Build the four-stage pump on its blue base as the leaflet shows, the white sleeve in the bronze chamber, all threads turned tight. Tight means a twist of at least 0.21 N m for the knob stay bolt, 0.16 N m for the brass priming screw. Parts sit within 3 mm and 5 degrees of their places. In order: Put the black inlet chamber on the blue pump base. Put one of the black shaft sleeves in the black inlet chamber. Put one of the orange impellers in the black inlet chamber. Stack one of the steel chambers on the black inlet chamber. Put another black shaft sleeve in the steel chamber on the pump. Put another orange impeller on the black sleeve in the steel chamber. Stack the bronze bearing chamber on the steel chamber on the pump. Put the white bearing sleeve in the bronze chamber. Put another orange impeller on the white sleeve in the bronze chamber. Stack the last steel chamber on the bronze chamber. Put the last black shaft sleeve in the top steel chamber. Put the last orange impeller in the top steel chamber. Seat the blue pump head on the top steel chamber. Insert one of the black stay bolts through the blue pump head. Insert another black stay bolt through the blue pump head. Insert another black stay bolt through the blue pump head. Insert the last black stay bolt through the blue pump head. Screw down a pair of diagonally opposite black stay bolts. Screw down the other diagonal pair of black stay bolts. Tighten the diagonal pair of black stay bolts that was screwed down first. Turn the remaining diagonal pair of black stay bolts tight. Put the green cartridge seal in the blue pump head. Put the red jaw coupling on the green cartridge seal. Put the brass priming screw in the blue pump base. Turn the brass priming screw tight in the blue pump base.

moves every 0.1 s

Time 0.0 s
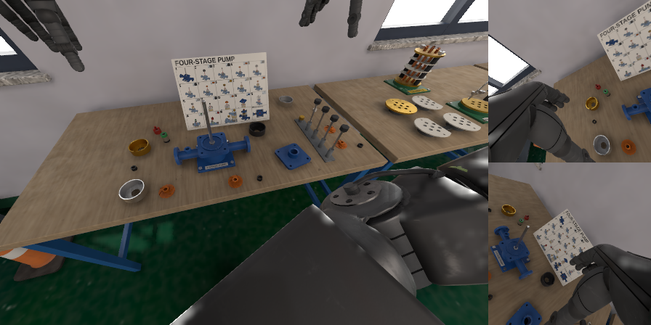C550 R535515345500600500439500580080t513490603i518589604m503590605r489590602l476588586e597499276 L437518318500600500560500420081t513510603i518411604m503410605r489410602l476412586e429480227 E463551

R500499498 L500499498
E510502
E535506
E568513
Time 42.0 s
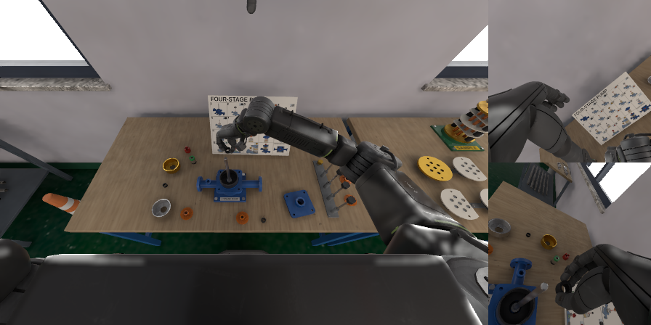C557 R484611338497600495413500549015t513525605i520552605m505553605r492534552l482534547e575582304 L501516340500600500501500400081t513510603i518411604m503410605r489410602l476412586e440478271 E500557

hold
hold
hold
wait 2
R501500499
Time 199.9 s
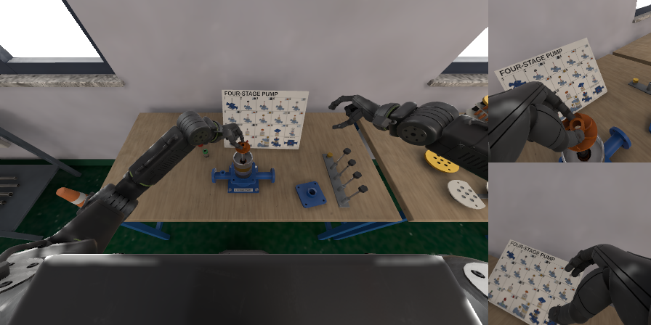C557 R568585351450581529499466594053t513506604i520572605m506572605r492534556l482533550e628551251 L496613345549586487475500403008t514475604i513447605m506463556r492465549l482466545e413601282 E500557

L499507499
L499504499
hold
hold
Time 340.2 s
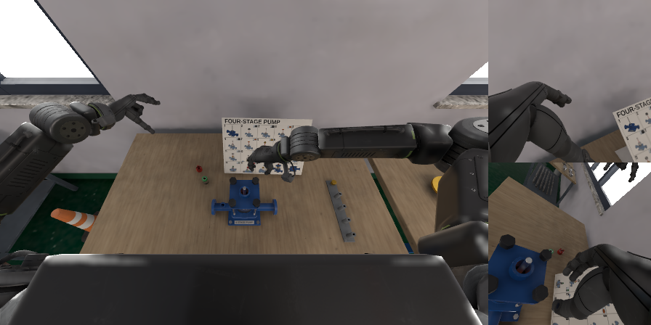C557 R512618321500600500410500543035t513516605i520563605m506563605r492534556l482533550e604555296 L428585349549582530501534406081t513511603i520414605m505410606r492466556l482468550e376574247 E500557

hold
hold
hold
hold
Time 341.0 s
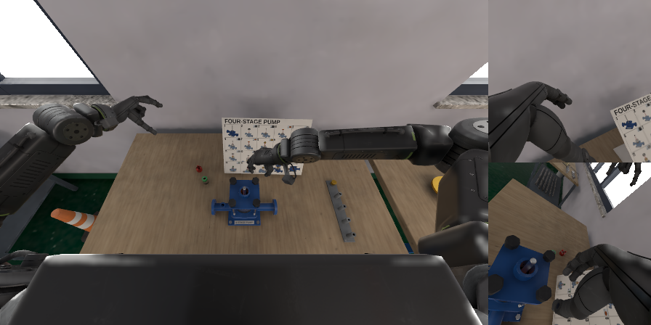C557 R512619319500600500408500539035t513516605i520563605m506563605r492534556l482533550e604556295 L431586348548583528498533406075t513505604i520419606m505416606r492466556l482468550e376574248 E500557

R496514464500483500500 L542528479498512512500t500487500i500509499m500511499
R496516460500481501500 L549532477497514514500t500488500i500510500m500511500
R496516460500481501500 L552534476496514515500t500487500i500511500m500512500
R497514465499483501500 L554535475496515515500t500494500i500505500m500510500
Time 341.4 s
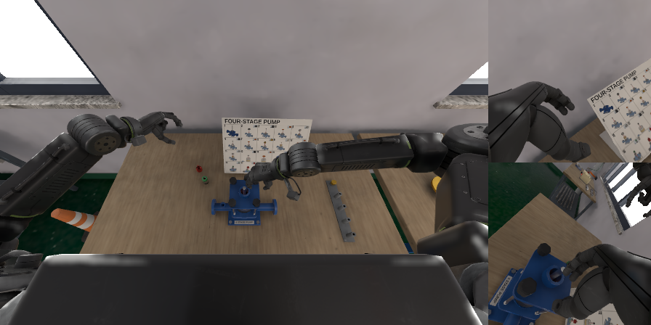C557 R510624307500600500402500520035t513516605i520563605m506563605r492534556l482533550e604559295 L445597341538590519480529406047t513490605i520432606m505430605r492466556l482468550e379581252 E500557

R498511472499486500500 L554536474496515515500t500496500i500505500m500505500
R499506481 L554536474496515515500t500501500i500501500m500501500
R499502490500496500500 L554535474497515516500t500494499i500505499m500502499r500500499l500499499
L554535474497515516500t500499500i500501500m500501500
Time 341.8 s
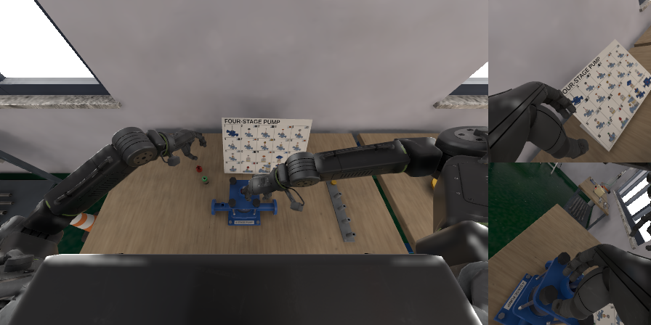C557 R510627300500600500400500508035t513516605i520563605m506563605r492534556l482533550e604560295 L463610333524597509460519410039t513487604i520436605m505435605r492466556l482468550e388591260 E500557

L554535474497515515500t500495500i500503500m500503500
L552534475496514515500t500501500i500499500m500500501e536523528
L549532477496513514500i500499500l501500501e531511532
L540527480497511512500e523501532
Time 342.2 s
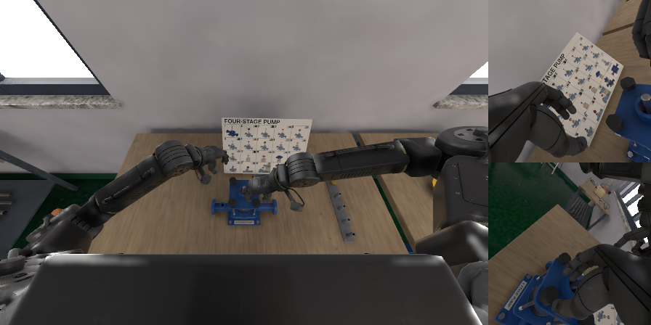C557 R509627300500600500400500507035t513516605i520563605m506563605r492534556l482533550e603560295 L480621325508600503444507418035t513485604i520437605m505437606r492466555l482467550e399599269 E500557

R500500499 L531521484498509509500e517496527
L518512490499506505500e510496517
L509505494
hold
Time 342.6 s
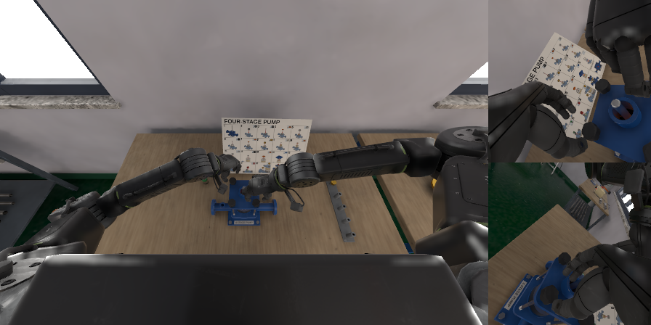C557 R509627300500600500400500507035t513516605i520563605m506563605r492534556l482533550e603560295 L487627321500600501437500422037t513486604i520437605m505436606r492466555l482467550e403598276 E500557

hold
hold
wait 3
L498500499
hold
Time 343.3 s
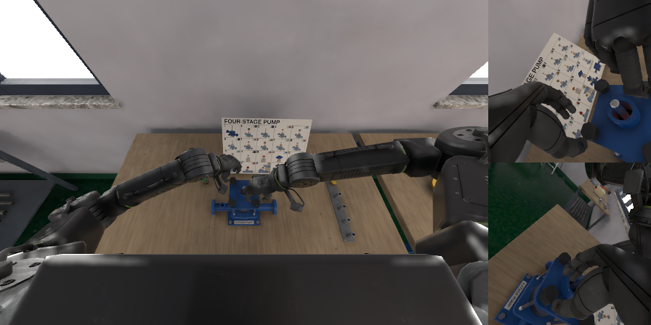C557 R509627300500600500400500507035t513516605i520563605m506563605r492534556l482533550e603560295 L487627321500600500437500422037t513486604i520437605m505436606r492466555l482467550e403598276 E500557

hold
hold
hold
R500505499500494500500 L501508499500496500500
R500510498500489500500e492492509 L501516499500493500500
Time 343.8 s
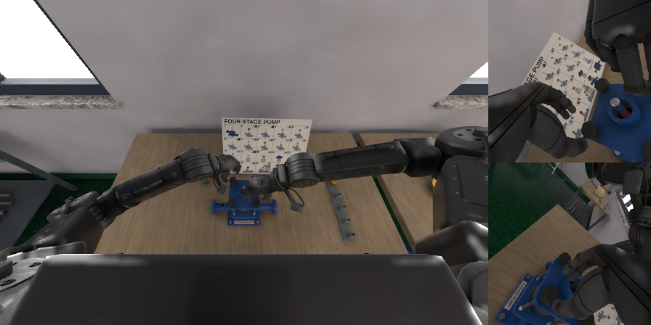C557 R509628300500600500400500506035t513516605i520563605m506563605r492534556l482533550e603560296 L487628321500600500437500422037t513486604i520437605m505436606r492466555l482467550e403598275 E500557

R500515498500482500500e487490513 L501522499500490500500
R500517498500479499500e485490515 L501521499500490500500
R500518498500477499500e482492516 L500519499500490500500
R500517498500478500500e483495514 L500516499500491500500
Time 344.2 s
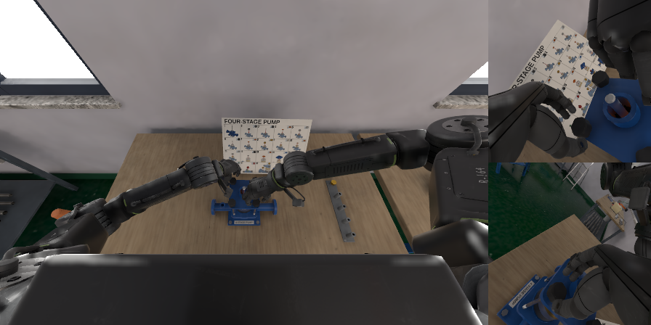C557 R510633299500600500401500484035t513516605i520563605m506563605r492534556l482533550e599557300 L487635321500600500447500415037t513486604i520436605m505436606r492466555l482467550e406602272 E500557

R500514499500480500500 L500511499
R500511499500480500500t500501500i499499500m500499500 Lm500501499
R500507499501470500500 Lt500495500i500502500m500503499l500500499
R500503499501457500500 Lt500498500i500501500m500501500l500501500
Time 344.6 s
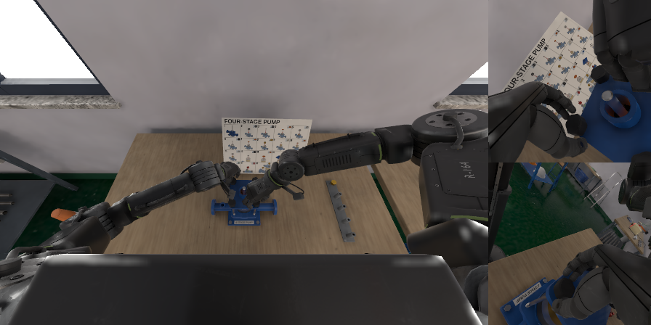C557 R510638299500600500409500459034t513516605i520563605m506563605r492534556l482533550e594558303 L487638321500600500451500413035t513485604i520437605m505437605r492466555l482467550e407604271 E500557

R499500499500446500500 Lt500496500i500502500m500502500
R499499499499442500500t500503500i500497500m500497500e463511518 Lt500499500i500502500m500502500
R498499499499440500500t500505500i500495500m500495500 Lt500496500i500505500m500505500
R499499499499447500500t500505500i500495500m500495500 L499499499500503500500i500505500
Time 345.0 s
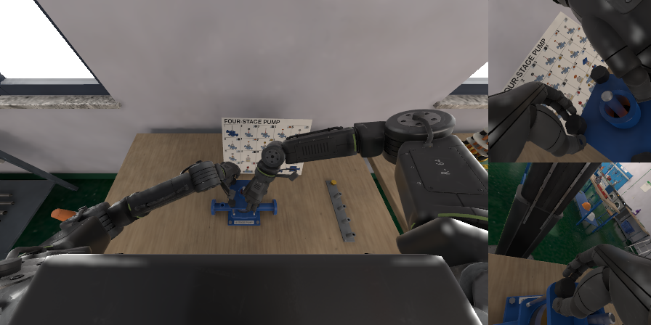C557 R510638299500600500450500413029t513518605i519560605m506560605r492534556l482533550e583561308 L487638321500600500451500413029t513482604i520440605m505440605r492466555l482468550e407604271 E500557

R499499498500481500500t500505500i500495500m500495500e484500507 L500500498500522500500t500496500i500505500m500505500l500499500
R500500498501521500500t500509498i500496499m499496499r500500499 L500500498500543500500t499496500
R501500498501551500500t501518495i499492498m499493497r500500497l500500498e537495484 L500500499500559500500t500494499i500504499m500503499
R502500499500564500500t502522492i499491497m499492496l501500498 L500499499500565500500t501483495i499510497m500508497r500500498l500500498
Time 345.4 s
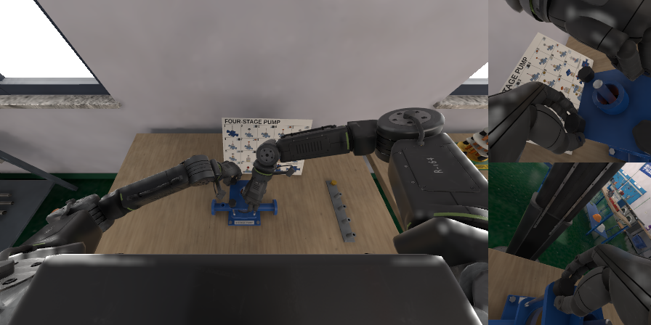C557 R510638299500600501449501414022t511521605i520556605m505555605r492534555l482533550e584561308 L488638320499600500422499437023t513478604i520442606m505443605r492466555l482467550e402597275 E500557

R502499498500566500500t504519494i499493498m500494498e537486482 L500498500500565499500t503474490i498515495m500513494
R502499497500565500500i499491498m500493498r500500498l501501498e534493480 L499497500500564499500t502479492i498512496m500511495r500500497l501500498
R500499495500564501500t505516495i499489497r500500498e538516470 L499497500499563498500t502480493i498513496m500512495l501499498
R500499495500564502500t504515496i499489497r500500498l500500498e538541459 L500497499499564499500t502483495i498512497m500511496r500500498
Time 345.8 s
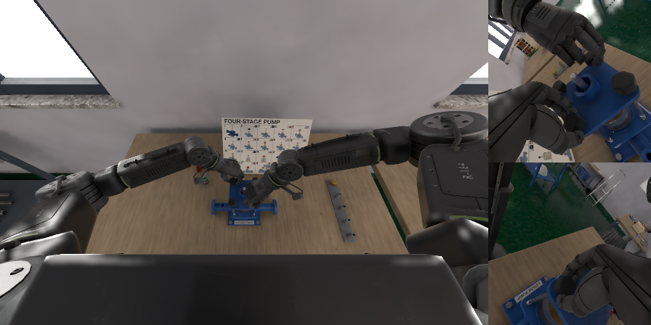C557 R510638299502600500404502472020t511523604i520557605m505556605r492534552l483533547e596559301 L488638321499600500400499506020t513476604i520442605m505443605r492466552l482467548e403588285 E500557

R500499495500566502500t505514497i499491498r500500498l500500498 L501497499499566499500t501485496m500511497r500500498l500500498e536481540
R500499497501568501500t507513497i499493498m500494498r500500498 L501497498500568499500t501487496i499511498m500509497r500500498l500500498e541467547
R500499498502570501500t507512497m500494498r500500498l500500498 L500497498500568499500t500487496i499509497m500508497r500500498e547456550
R500498498502570501500t507511497i499494498m500494498r500500498l500501498e488555475 L499497499500568500500t500488497i499507498m500506498r500500498l500500498e553450547
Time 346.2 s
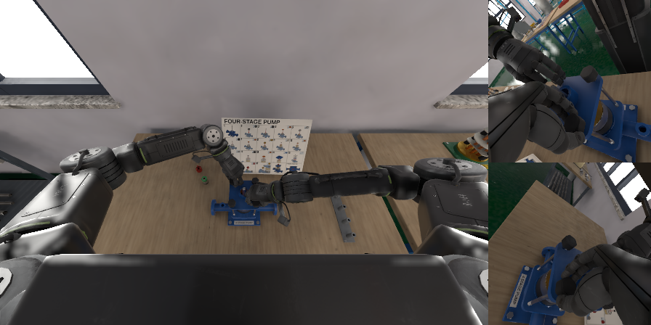C557 R510638299502600498410503544021t511523604i520556605m505557605r492534550l482533545e603578287 L488638320500600501432500574021t513478604i520444605m505445605r492466550l482466546e414579299 E500557

R500498498503556502500t505510498m500493498r500501498 L498497500500552500500t500490498i499505499m500504499r500499498e545458535
R499498498502534502500 L498497500500531501500t501491498l500499498
R499498498t503512497i498491498m500492497l500501499
Rt502512497r499501499 Lt500493498r500499499
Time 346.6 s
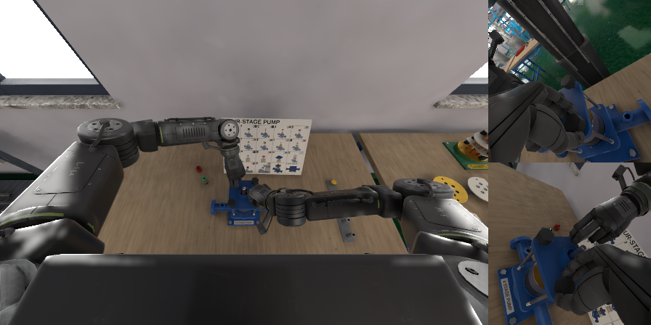C557 R509638299500600499442500581021t514523604i520557605m505557605r492535548l482534543e599589283 L487638321500600500472500596022t513477604i520443606m504444606r492465548l482466544e425569308 E500557

Rt501511497 Lt500495499i500505499m501504498
Lt500496499
R499499498501494500500t501507498i499494498m500495498 L499498499500493500500t500497499i500503499m500503499e496497500
R499499498501474500500t500502500i500499500m500499500 L498498499500474500500t500499500i499501500m500501500e481496495
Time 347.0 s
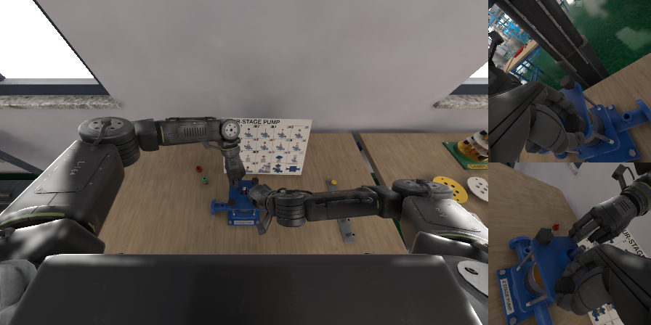C557 R509638299500600500441500581021t514523604i520557605m505557605r491535547l482535543e599589283 L488638321500600500472500596023t513478604i520443606m505443606r492465548l482465543e425568308 E500557

R499499498500453500500t500499500i500501500m500501500 L498499499500453500500t500501500i499499500m499500500
R499499498500438500500t500499500i500502500m500502500e514445523 L498499499500438500500i499498500m500499500e453496482
R499499498499434500500t500498500i500502500m500502500 L499499499500433499500t501502500i500498500m499499500
R500498500500436501500t500497500i500503500m500501500 L499499499500435499500t501503500i500497500m500498500
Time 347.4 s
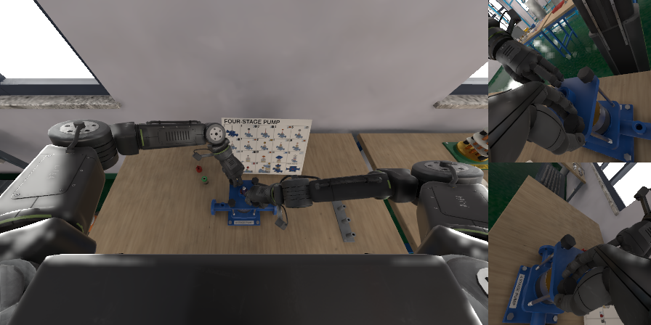C557 R509639298502600500405502533025t514522605i520559605m505560605r491535547l482535543e603575290 L487638321498600500423498564026t513479604i520440606m504441606r492465548l482465543e412567304 E500557

R501497502499440502500t500494500i500504500m500503500r500500501l500500501 L499498499500438498500t500505500i500496500m500495499r500500501l500500501e465487483
R501497505500444501500i500502500r501497503l500498504e471452537 L499499499501441499500l500501503
R501497505500445501500t499496500m501502500r500499505l500499503e472480526 L500498497500442498500m501497499r500501505e477494485
R499498502500442501500m501500500r500499503l501499505 L502498495500442498500i500500499m501500500l501501505e477520477
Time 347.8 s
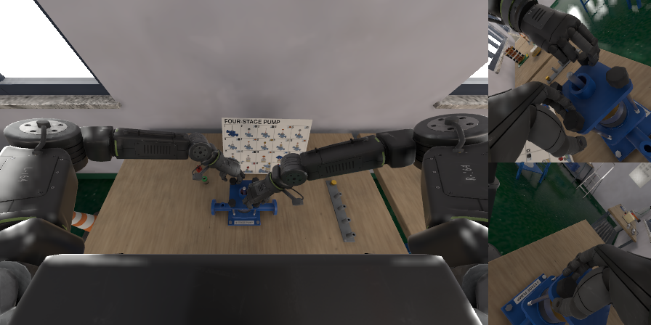C557 R510638299502600501406502467033t514517605i520562605m505563606r492533550l482533545e595558302 L487638321497600500400497500035t513484604i520436606m505436605r492465549l482466545e403562299 E500557

R498498499499437501500r500500502 L503498495500438497500i500501499r500501503
R498497498498434501500t499506500i500495500m500495500r500500504l501499504 L502497498502434498500t500495500i500506499m500505500r500501504l501501504
R498497498498432501500t500505500m500494500r500500504e451508522 L501497501503431498500i500505500m500505500
R498498498499451500500t500505500i500495500 L500496503503449498500m500505500
